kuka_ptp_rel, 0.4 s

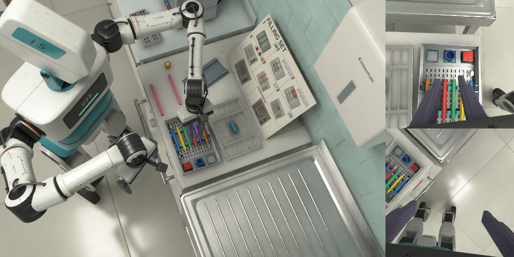R joints 128 23 -99 87 -56 98 -117, 431 -91 345, 0 0 -100, 0 -100 0, 128. L joints 89 56 -91 115 86 -70 33, 471 180 121, 22 -25 -94, -46 -88 12, 33. Torso joints 397. Base. Camera 709 -284 1576, -17 31 -93, 83 55 3

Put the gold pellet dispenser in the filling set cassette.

R: PTP_REL {A1 -0.03, A2 0.11, A3 -0.01, A4 0.04, A5 -0.02, A6 -0.01, A7 -0.07}
L: PTP_REL {A1 0.02, A2 -0.12, A3 -0.01, A4 -0.04, A5 -0.02, A6 -0.05, A7 0.08}
SET_base({forward 0.0, left 0.0, turn_left 10.48})
